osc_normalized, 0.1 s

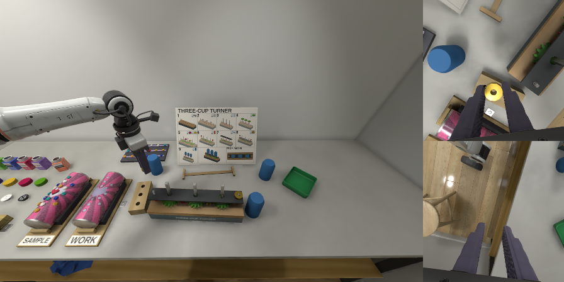R 270 -350 329, 0 0 -100, 96 28 0, 30. L 475 328 157, 0 1 -100, -62 -79 -1, 29. Base. Head 10 38. Camera 155 14 573, 78 13 -61, 17 -99 0

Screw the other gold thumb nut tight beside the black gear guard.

[0.000, 0.000, 0.000, 0.000, 0.000, 0.000, 0.53, -0.112, -0.048, 0.001, 0.005, -0.005, 0.113, 0.71, 0.000, 0.000, 0.000, 0.000, 0.000]
